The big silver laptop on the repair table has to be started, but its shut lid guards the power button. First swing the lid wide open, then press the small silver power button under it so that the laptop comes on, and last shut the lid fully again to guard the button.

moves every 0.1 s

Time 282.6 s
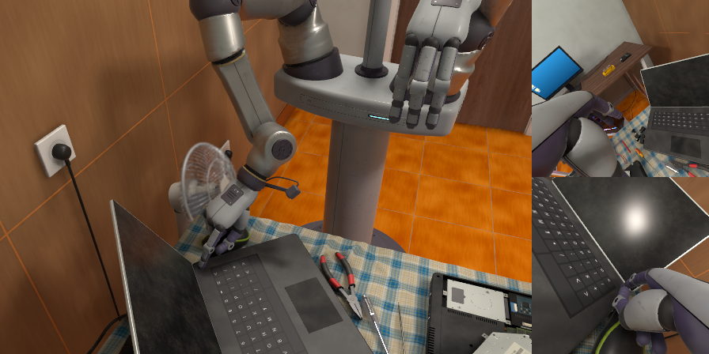C537 R472672414482598503427489432000t536586604i529625633m506528583r489524577 L548570385500600500545500589106t517512636i528385637m506384638r482384634

R501482501502500498500
R500474500502501498500
R498465498502501497500i500501500
R495457495501501496500
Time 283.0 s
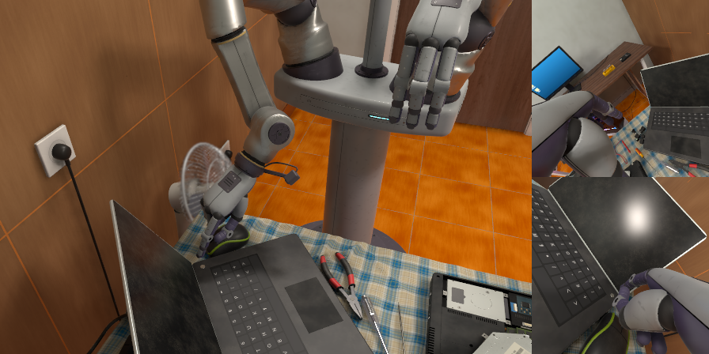C537 R472661414486599505427493433000t536586604i529623633m506528583r489524577 L548570385500600500545500589106t517512636i528385637m506384638r482384634

R489455492501501496500
R485456490501501497500
R481456488500501497500i500500499
R480458487500501497500
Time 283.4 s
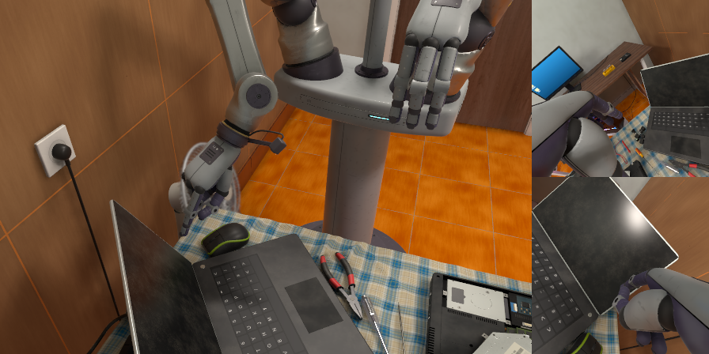C537 R467642410491599506425497434000t536586604i529624633m506528583r489524577 L548570385500600500545500589106t517512636i528385637m505384638r482384634

R479460487500501497500
R478460487500501497500
R476460486499501497500
R474462486498501498500
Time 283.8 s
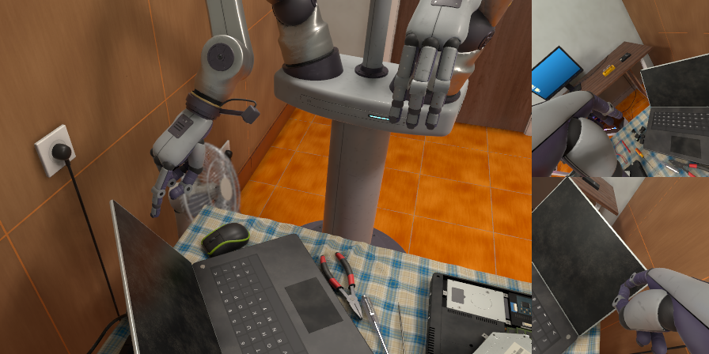C537 R457624405497600505424501435000t536586604i529624632m505528583r489524577 L548570385500600500545500589106t517512636i528385637m506384638r482384634

R470466485497501498500
R468473484
R466492485499501499500
R468512487500501498500
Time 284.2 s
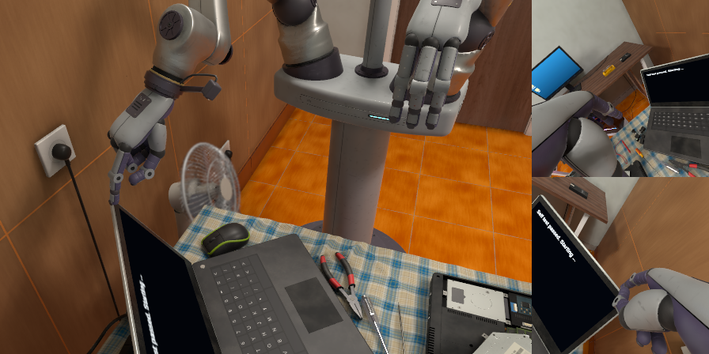C537 R444614398500600503423502436000t536586604i529624632m505528583r489524577 L548570385500600500545500589106t517512636i528385637m506384638r482384634

R477523491502501497500
R490523495502500498500
R497514498
R499505500500500500500
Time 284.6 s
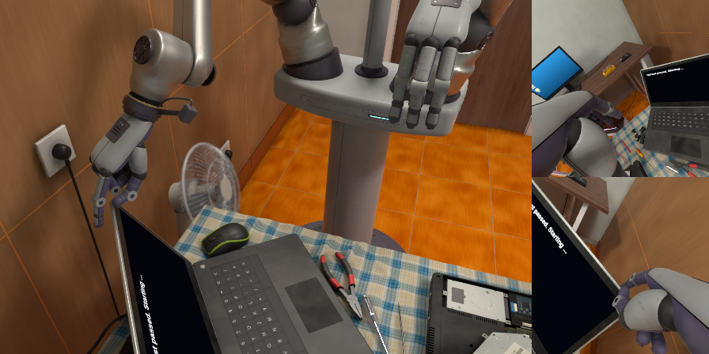C537 R438622396503600505423506436000t536586604i529624632m505528583r489524577 L547570385500600500545500589106t517512636i528385637m505384638r482384634

hold
hold
R506499502
R513497505
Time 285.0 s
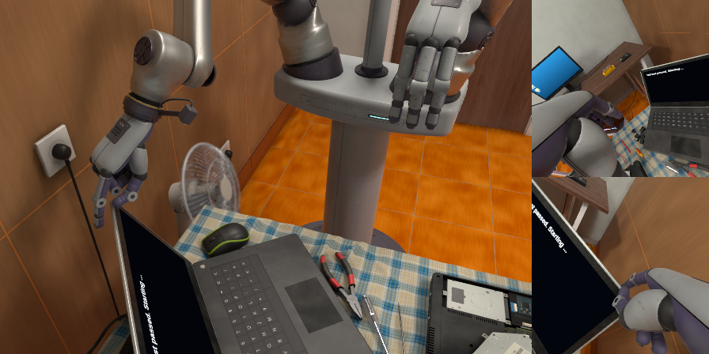C537 R439622396503600505423506436000t536586604i529624632m505528583r489524577 L547570385500600500545500589106t517512636i528385637m505384638r482384634

R517494507
R519491507i500499501
R524491508i500498501
R527491509501499501500
